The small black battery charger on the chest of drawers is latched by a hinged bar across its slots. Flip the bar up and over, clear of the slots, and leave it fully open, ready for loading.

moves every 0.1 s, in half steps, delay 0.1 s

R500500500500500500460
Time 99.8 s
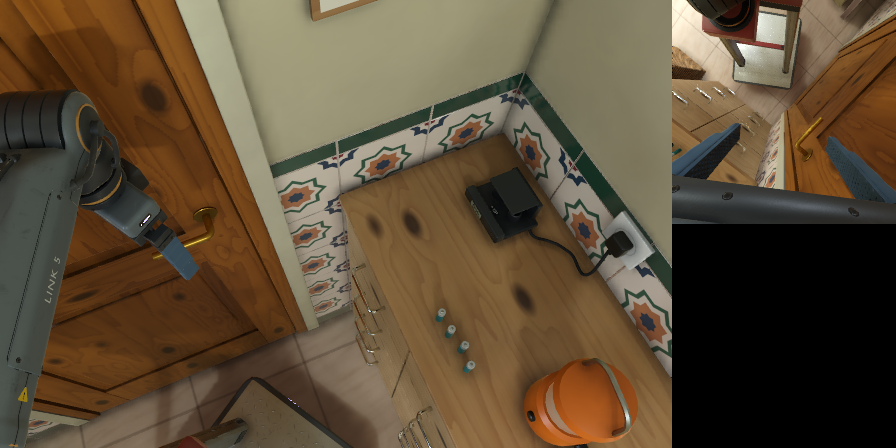C565 R424668322500600501418500557128e427607217

R509504500498496499460
R522510500497490496460
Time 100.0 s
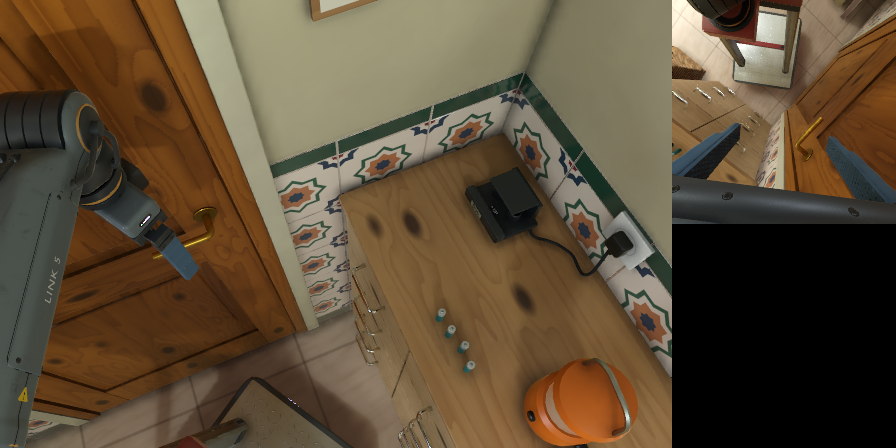C565 R424668322500600501418500557128e427607217

R544520502495482493500
R565528503492472489460
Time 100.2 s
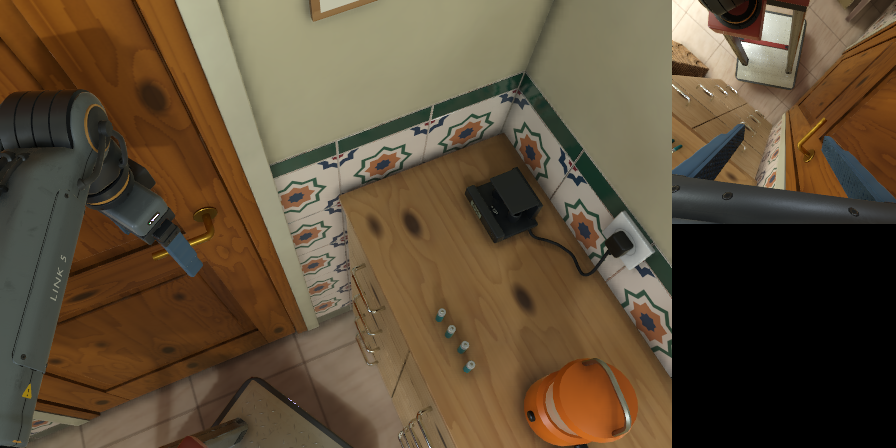C565 R427670322501600499415502553105e426607218

R579534508488466488460
R582534510487466485460
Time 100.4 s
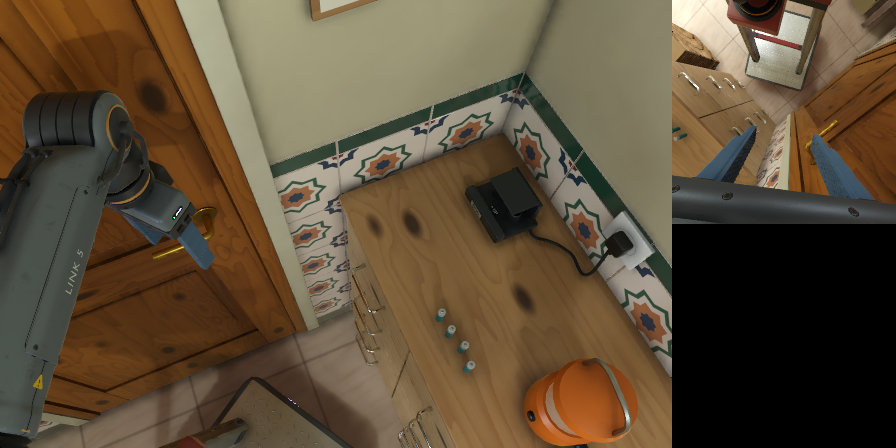C565 R435673323506600496410507543071e426607220

R582536514489464486460
R582536514489464486460
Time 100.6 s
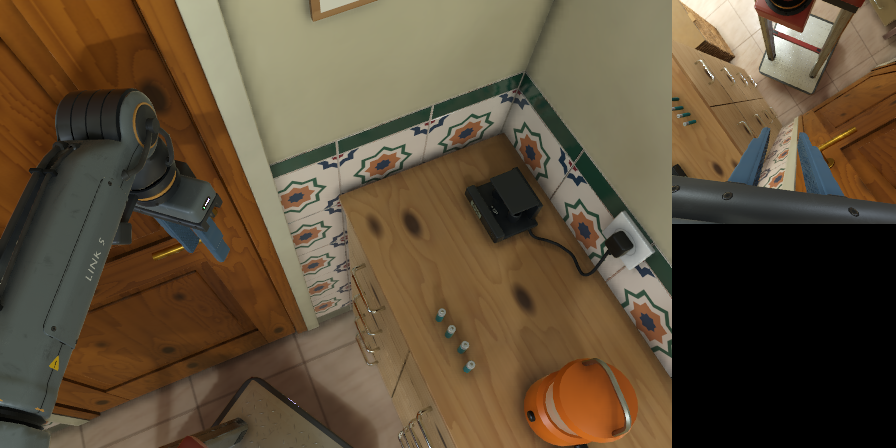C565 R443677324511599493406513531031e425606224

R581534516487464485479
R581534518487464485500
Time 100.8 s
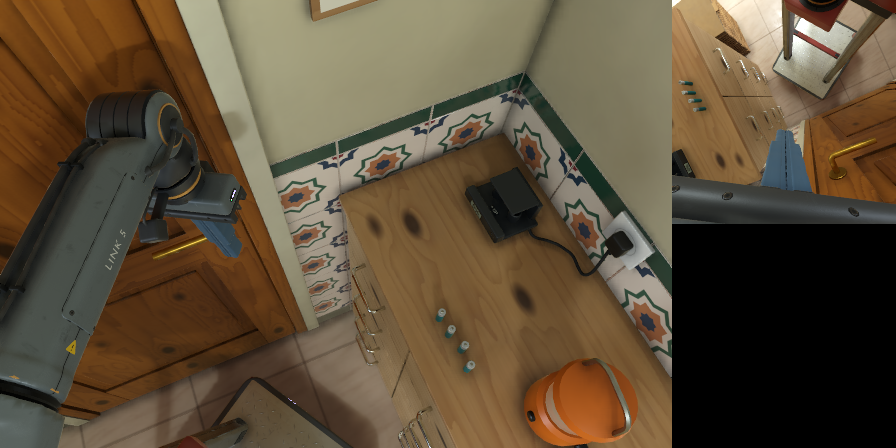C565 R452681326517598491403518518000e425606227

R581534520488464488500
R582532519488466488500
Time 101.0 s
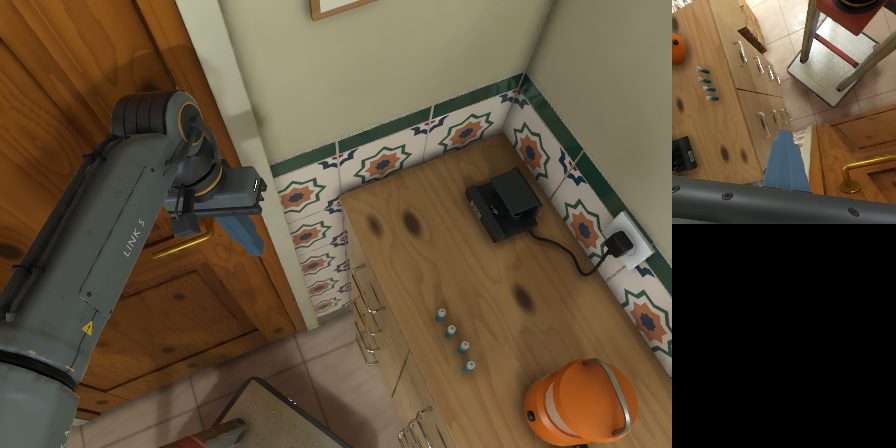C565 R461684328523597489403523504000e426606232

R581532520487464485500
R581532522487464485500
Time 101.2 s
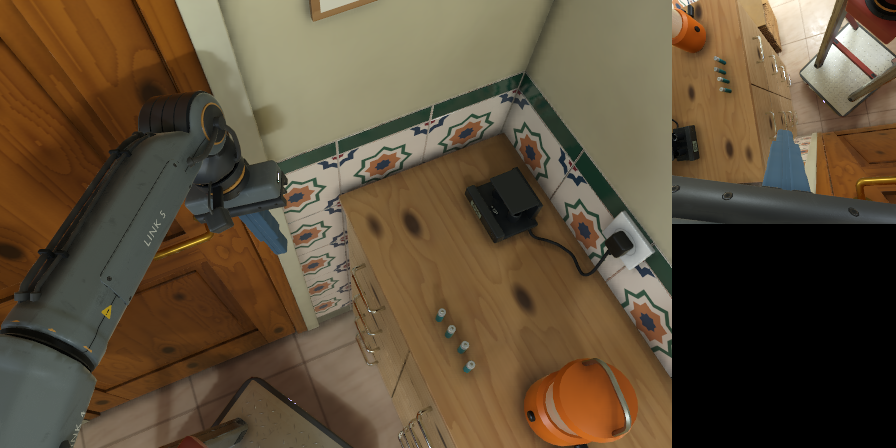C565 R469688330528595487404527491000e427606236

R580534524487464485500
R580534524487464485500
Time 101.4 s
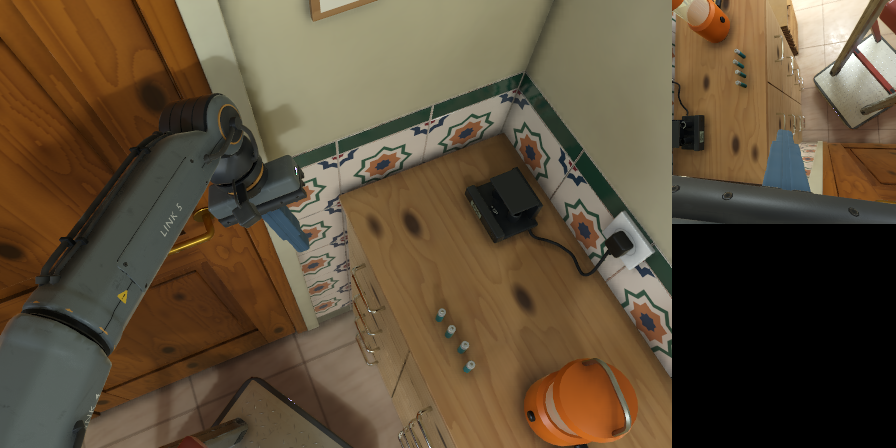C565 R478691332535593487408531477000e428606240

R579532526489464486500
R579532526488464488500
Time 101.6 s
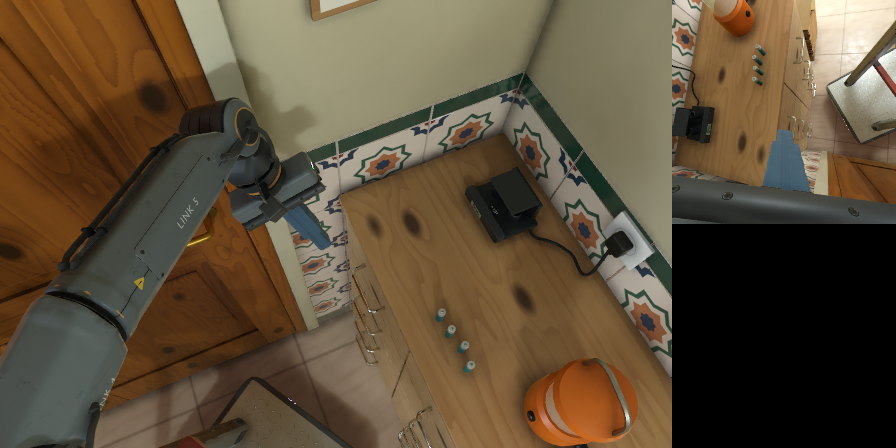C565 R486695335541590487413534464000e429606244

R576530527487466487500
R577530529487466485500
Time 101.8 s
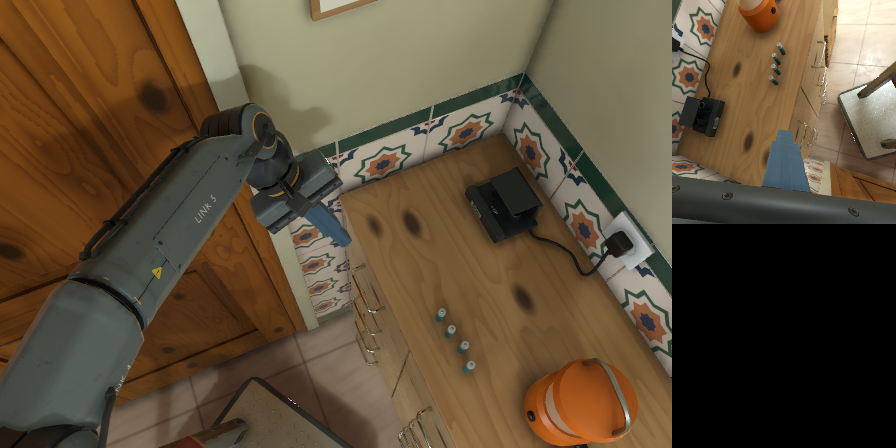C565 R494698337546588489420535451000e431607248

R576530531487464485500
R576530531487464485500
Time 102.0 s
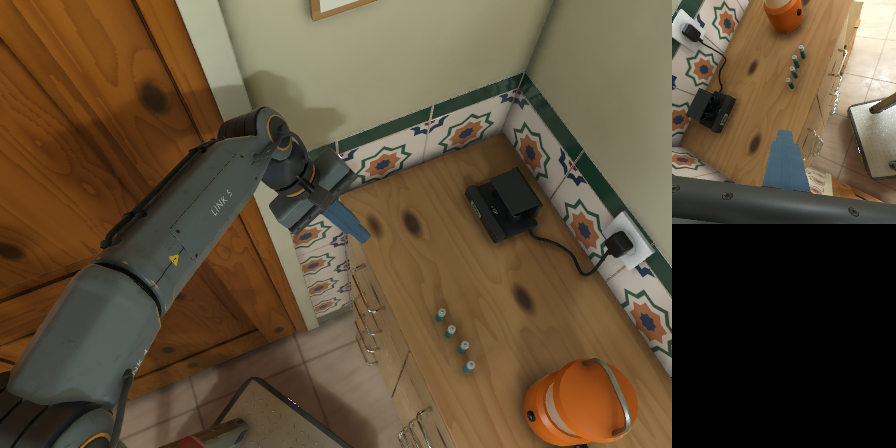C565 R502701341552585490429537440000e432607252

R575530533487464485500
R575530533487464487500
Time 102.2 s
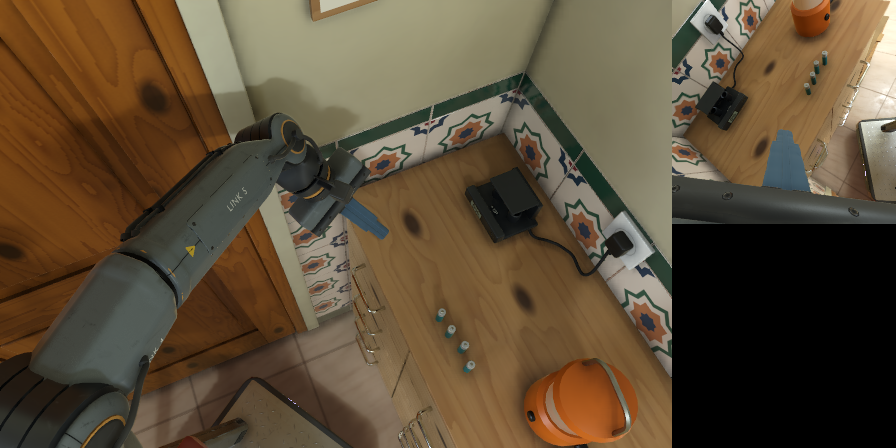C565 R510705344557582493439537430000e434608256

R574528535488464488500
R576528536488464488500
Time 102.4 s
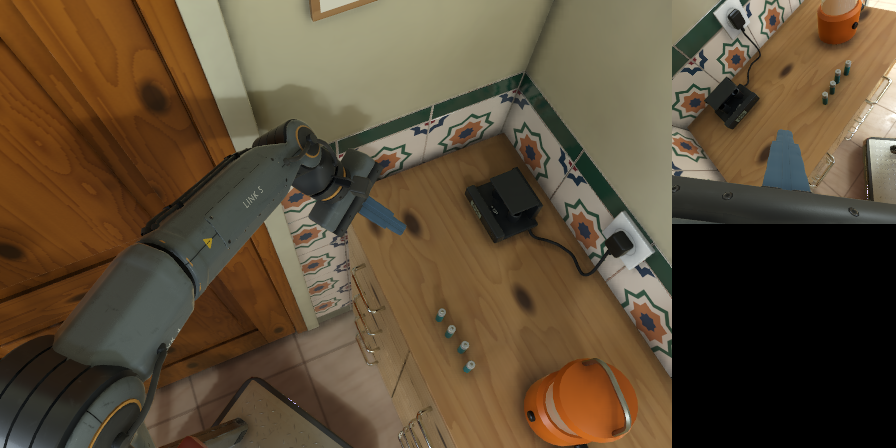C565 R518708347561579496450535421000e437609260

R574528535487464485500
R574530539487464485500
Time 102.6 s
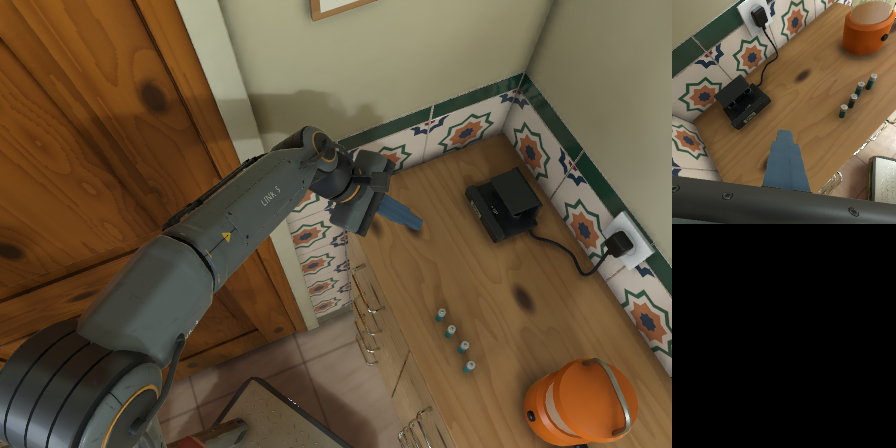C565 R526711351565576501462533413000e439611263

R573530538487466487500
R573530538487466487500
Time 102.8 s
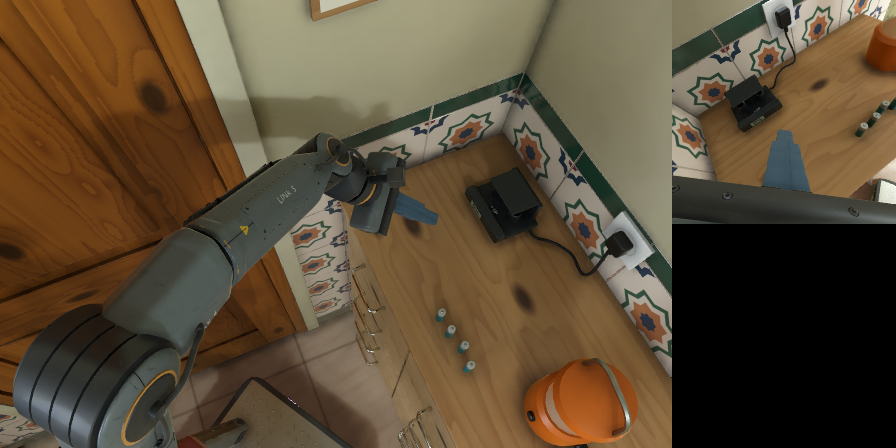C565 R534714355568573505475530408000e443612267

R573530538487464487500
R573530538487464487500
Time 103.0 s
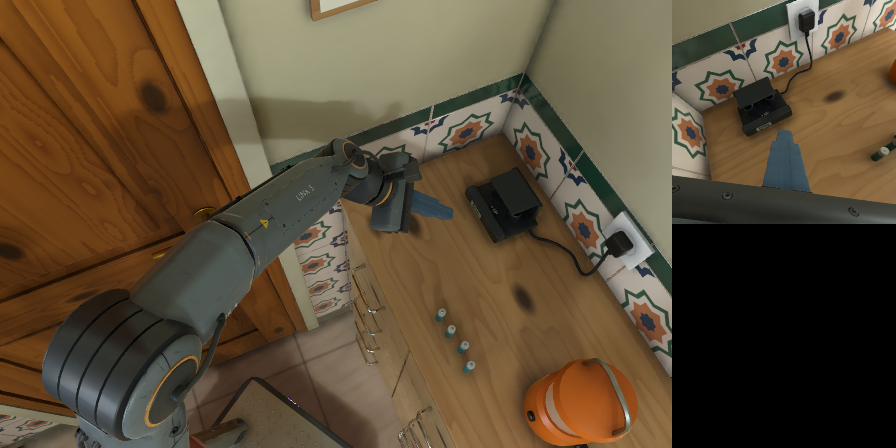C565 R541717359571570510488525404000e446614271

R569528536488466488500
R565526535488468488500
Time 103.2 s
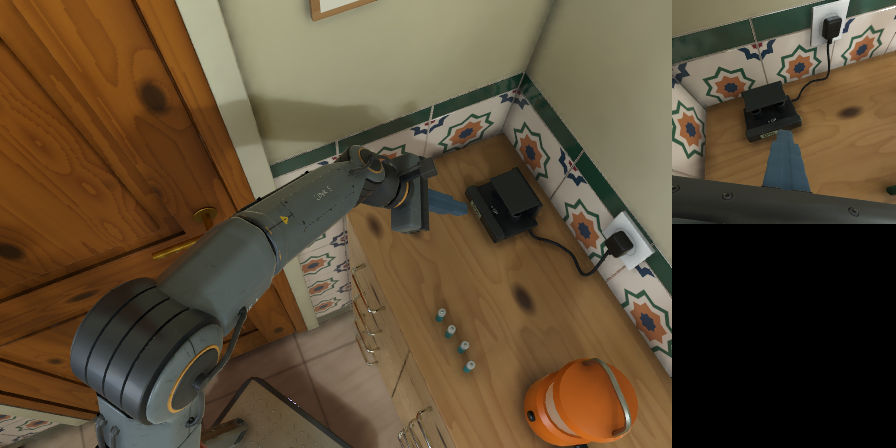C565 R549721362572568515501520402000e450617274

R553520528491472491500
R535514520494480495500
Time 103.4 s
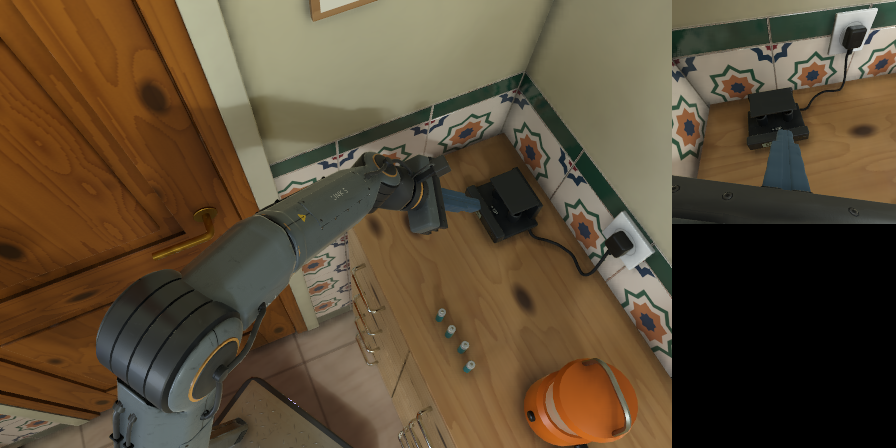C565 R556723366573566520513515402000e454619277

R518504509497490496500
hold
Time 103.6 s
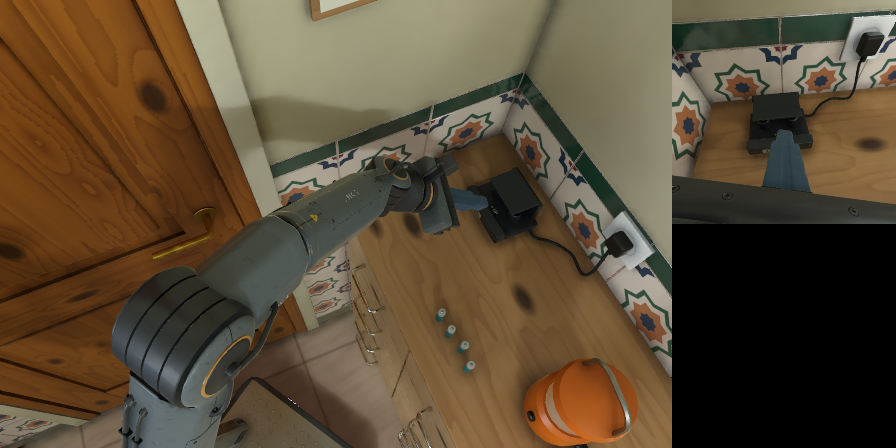C565 R559724367572565523519513403000e457620278

hold
hold
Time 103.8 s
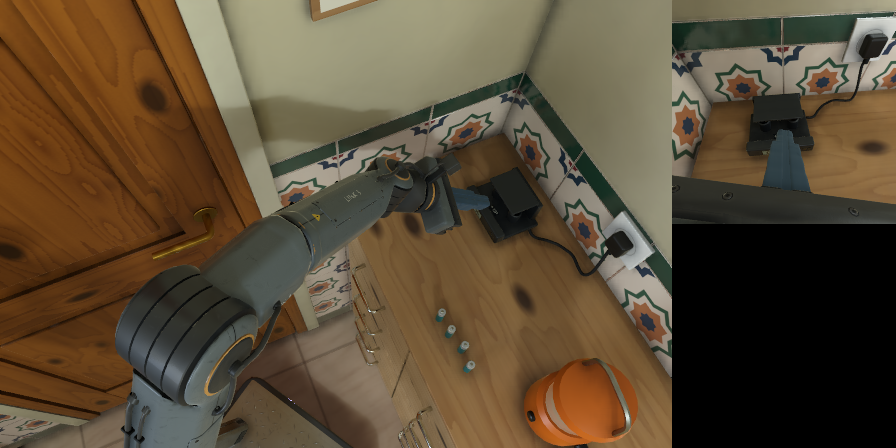C565 R559725368573565523520513403000e457621279

R502502501
R508510506
R517522511
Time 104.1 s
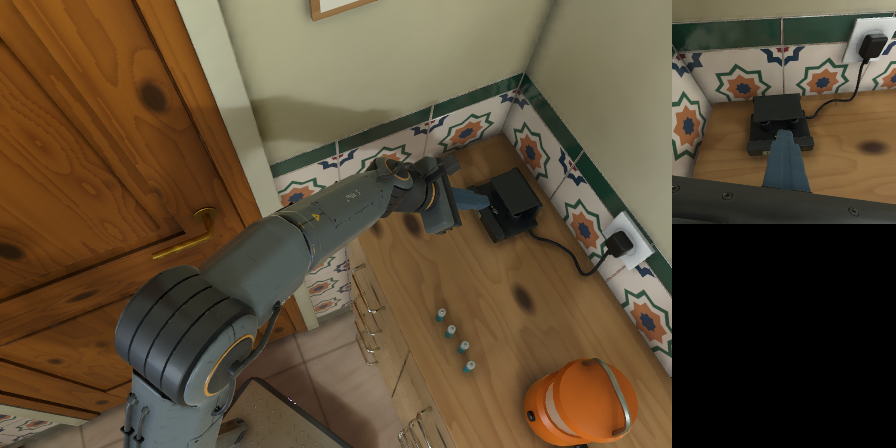C565 R559725368573565524520513403000e458621279

R526532515497502501500
R531538518
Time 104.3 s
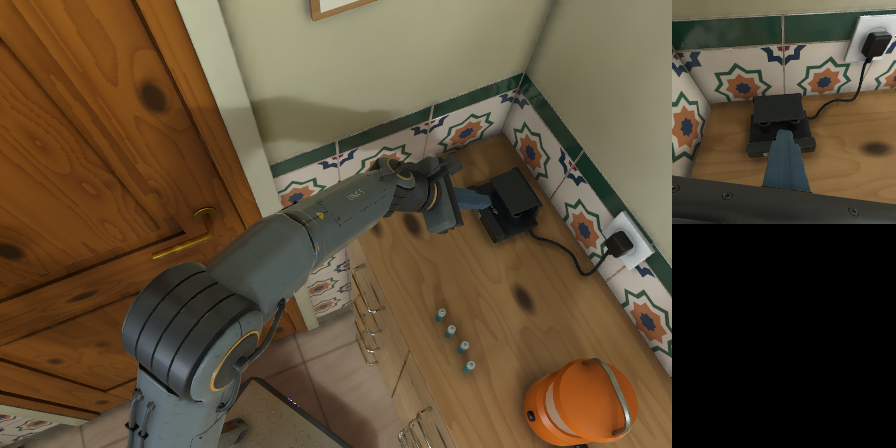C565 R561727369573565523520513403000e459622280

R533536519
R530530515500502500500
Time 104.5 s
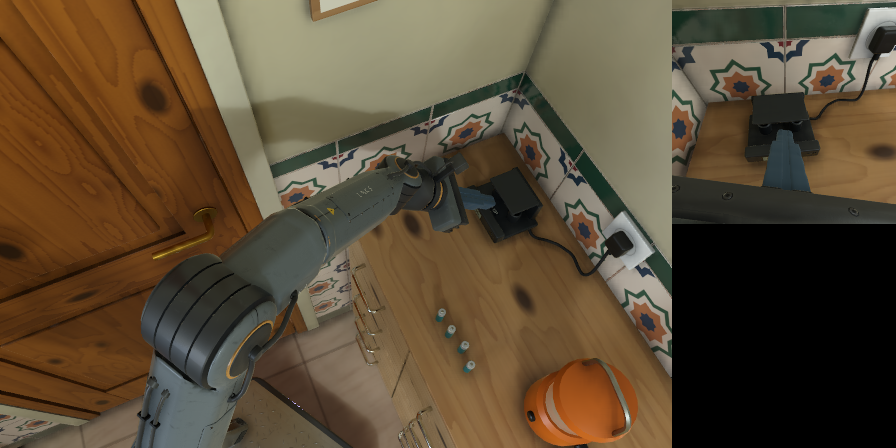C565 R564731371572565522519512403000e462625284

R526516511
R519504507503502499500
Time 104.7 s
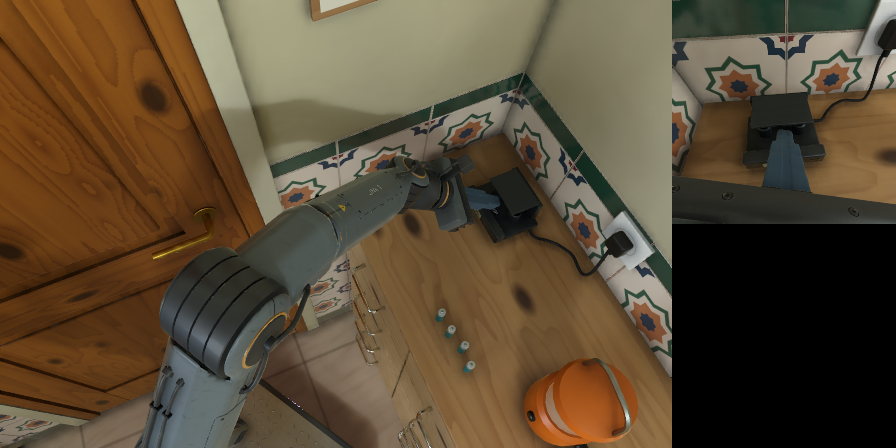C565 R567734372573565522518512402000e465628287

R510488503
R503478504504500497500
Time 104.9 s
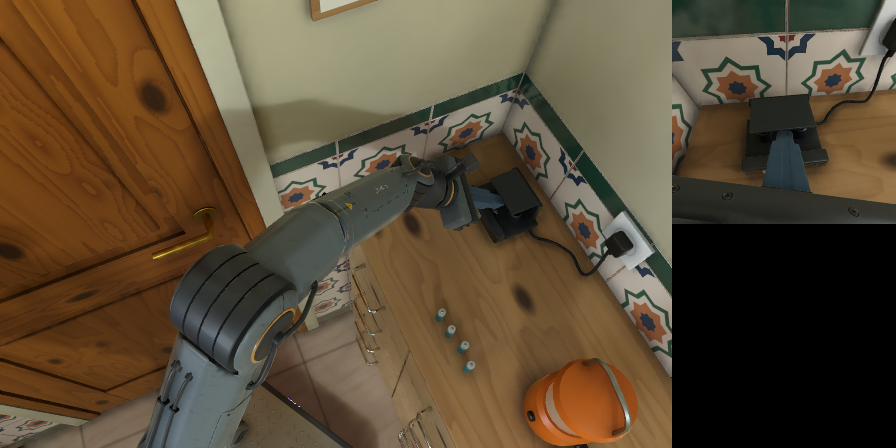C565 R569735373573565521518512402000e466629288

R499464502504500496500
R499460502504500496500
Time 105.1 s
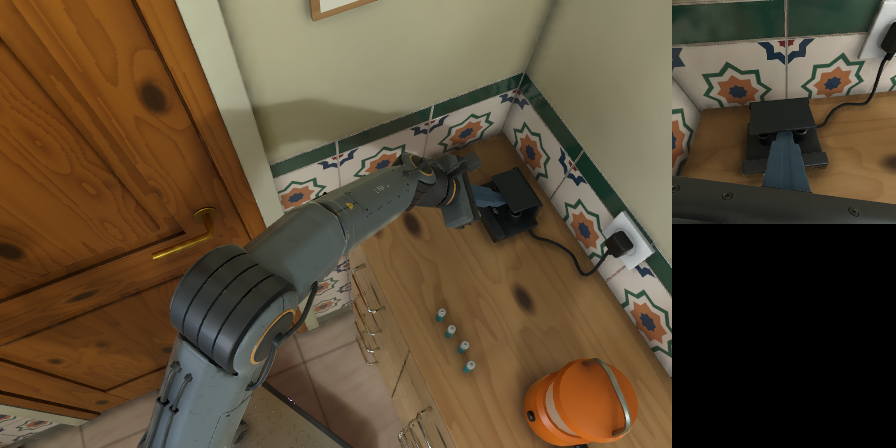C565 R570732374573564522517513402000e466629287

R507454504504500496500
R517454506506502496500
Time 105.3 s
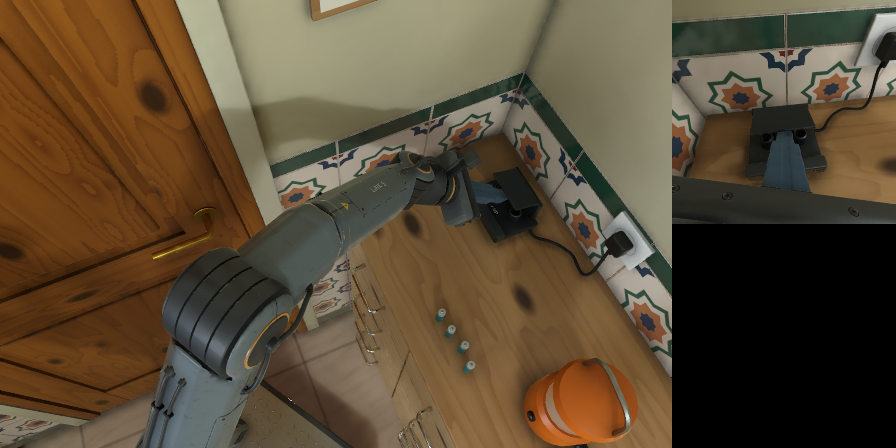C565 R570728374574563523518515403000e464627286

R529458510507502495500
R536464513507502495500
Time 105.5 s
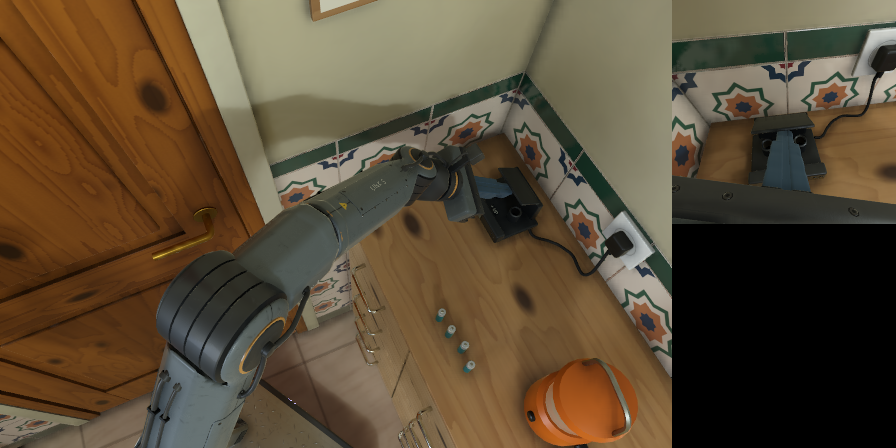C565 R571724374575561524517517403000e464626284

R539478515506504496500
R539488515504504496500
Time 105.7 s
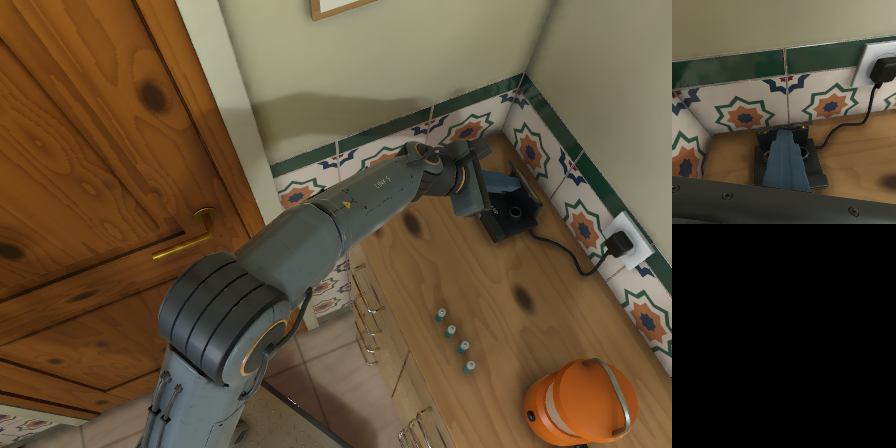C565 R575720376577559525517519403000e465627284

R536498513
R528500512504502497500
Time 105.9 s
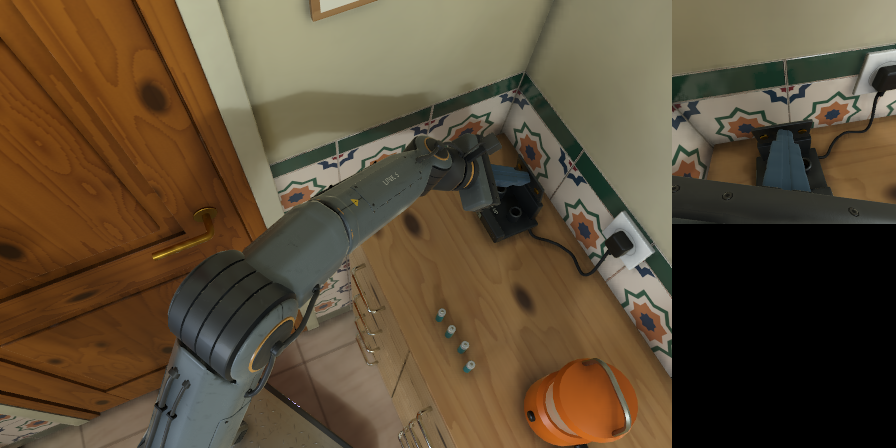C565 R579718377578558525516520403000e467628286

R519502507
R511502505
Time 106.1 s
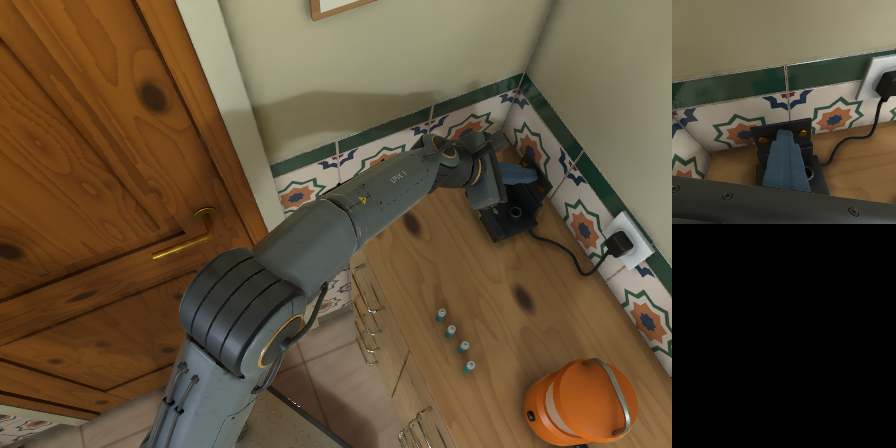C565 R582718378578557525515521403000e469630287

R505500503
hold
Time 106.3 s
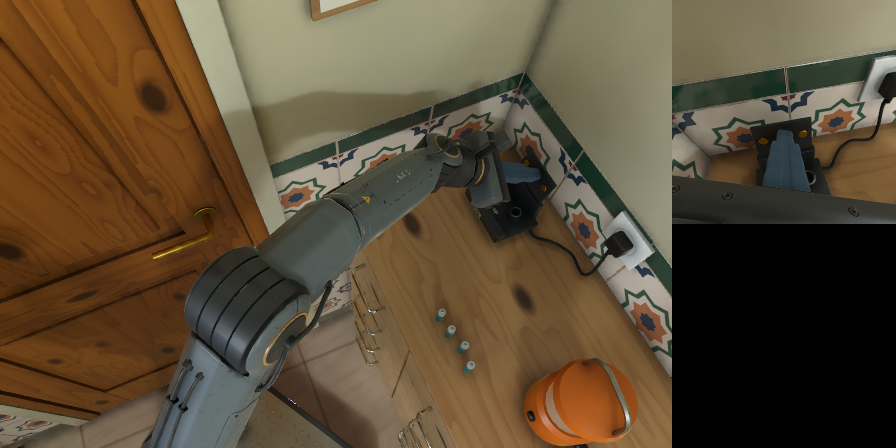C565 R584718379578557525515521403000e469631288

R500500500
hold
hold
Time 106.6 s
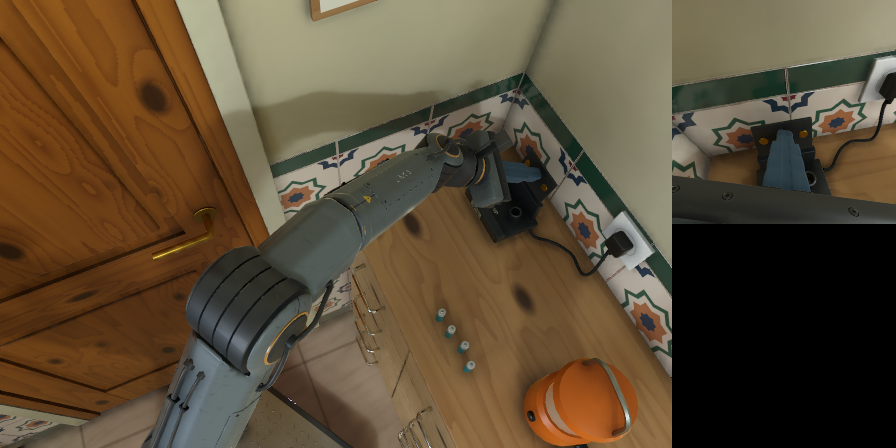C565 R584719379578557525515522404000e469631288

R495498497
R485496495498500499540
R470488489497498501540
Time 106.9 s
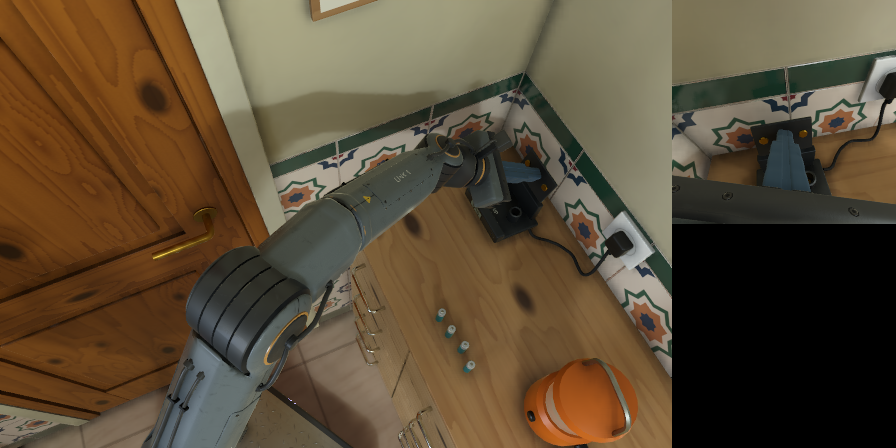C565 R584719379578557525515522404000e469631288

R455480482499496502540
R439468474499496502540
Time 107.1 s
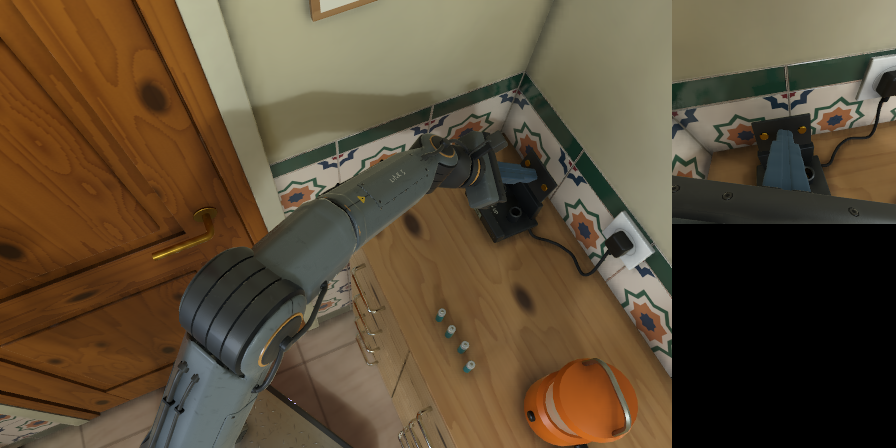C565 R581718378578557525516521403000e467629286

R427466471497494501540
R427464471497494501540
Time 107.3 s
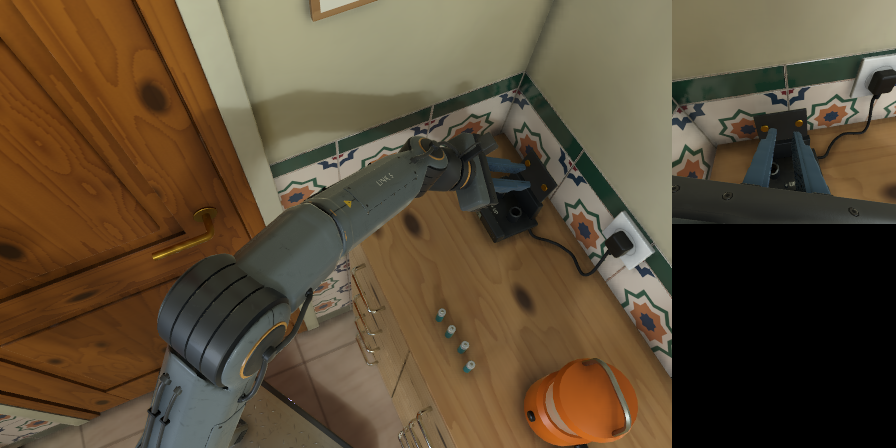C565 R575715376578557526517521404034e463625282

R434466472499494502540
R450472480499496502540
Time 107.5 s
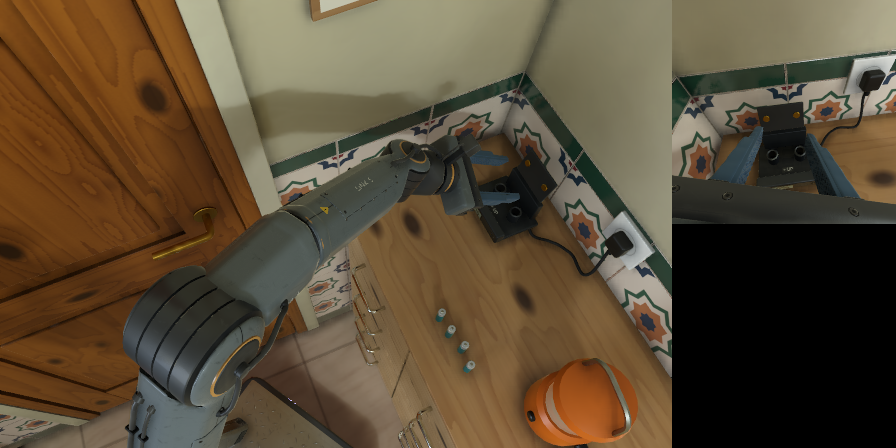C565 R567711372577557528520520404073e458620277

R467480486499498502536
R483492494
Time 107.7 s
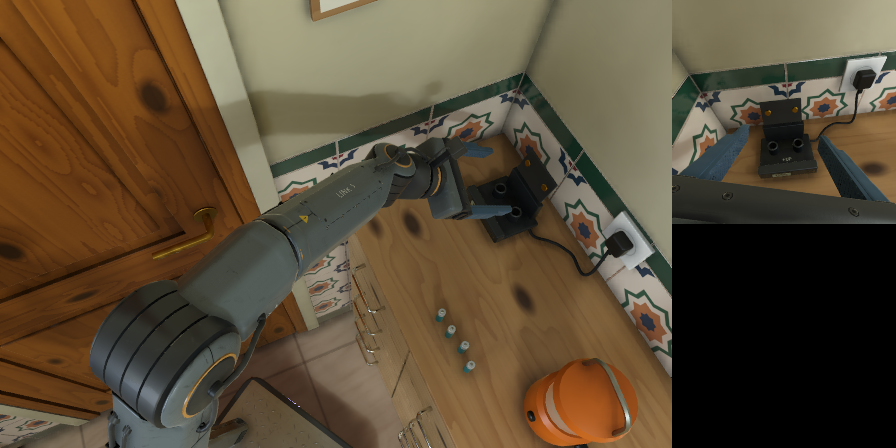C565 R561707370576558529521520404113e454617273

R495496497500500500500
R500500500
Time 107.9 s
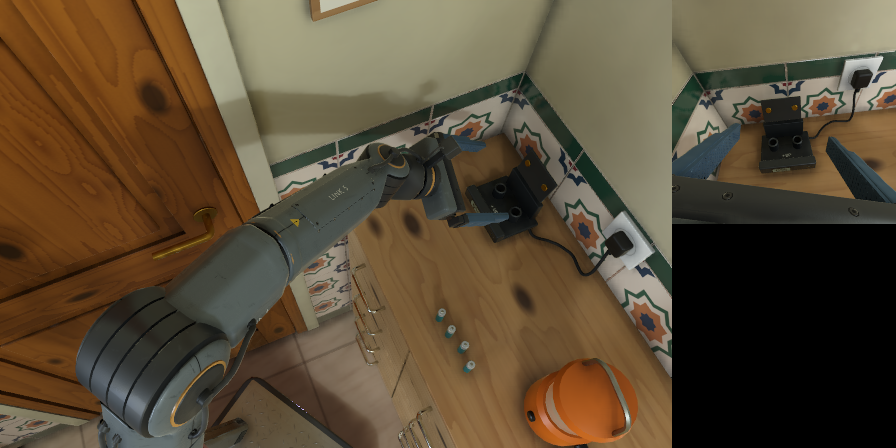C565 R559706369576558529521520404128e452616272

hold
hold
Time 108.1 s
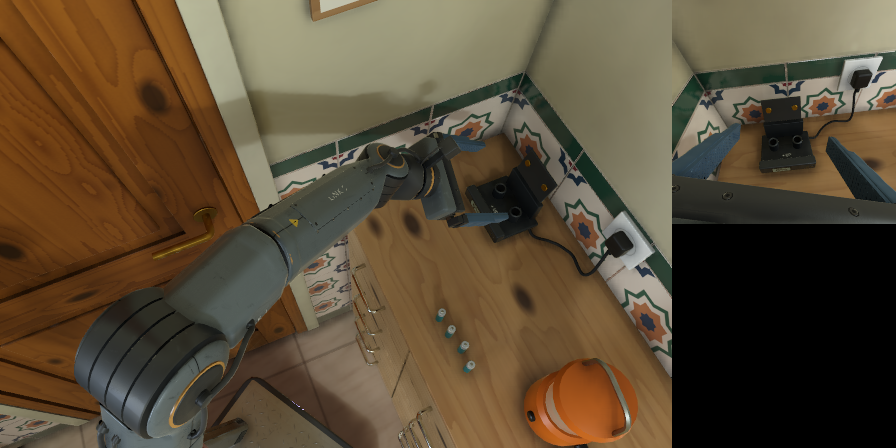C565 R559706369576558529521520404128e452616271

hold
hold
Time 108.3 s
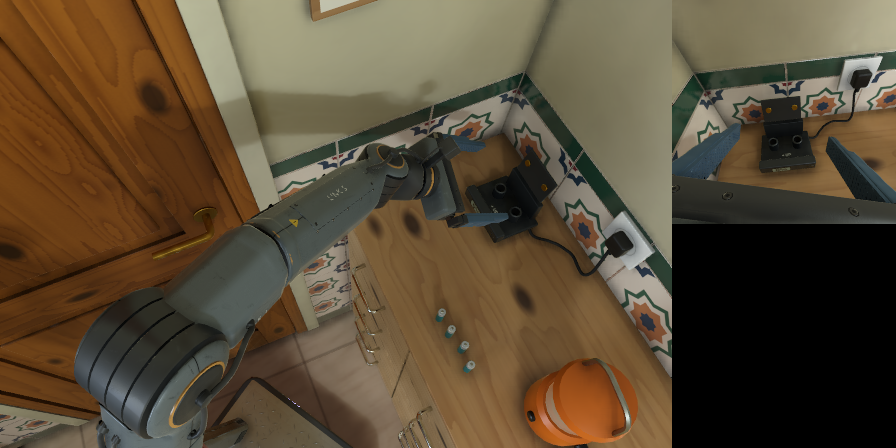C565 R559706369576558529521520404128e452616271

hold
hold
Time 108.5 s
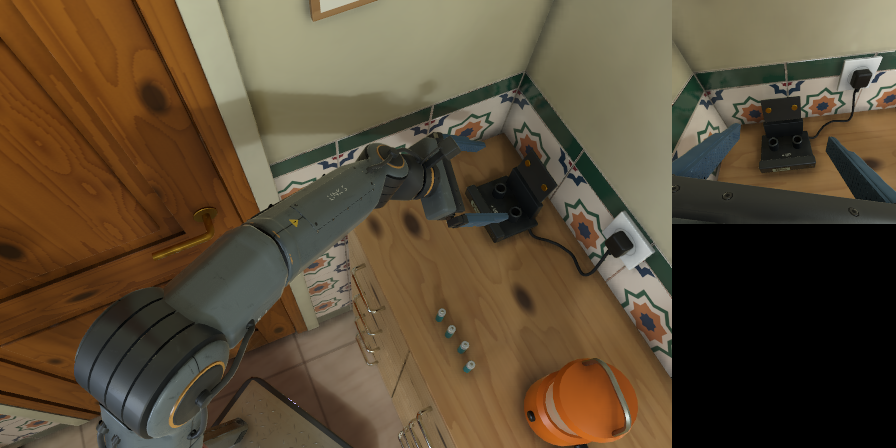C565 R559706369576558529521520404128e452616271

hold
hold
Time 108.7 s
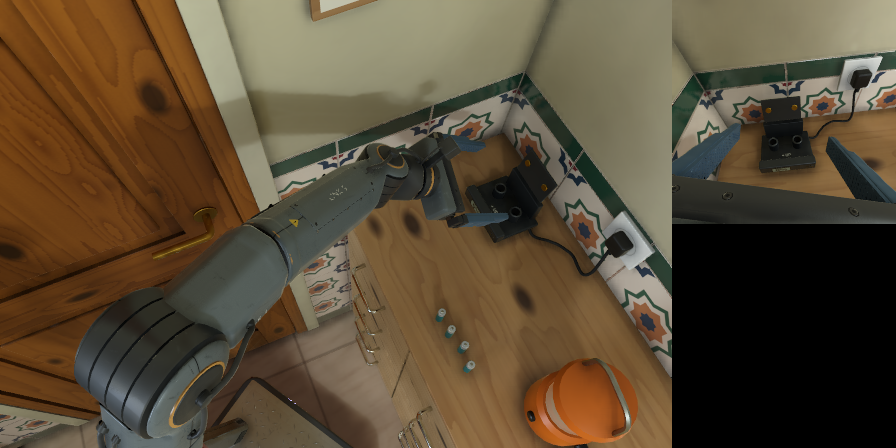C565 R559706369576558529521520404128e452616271

done
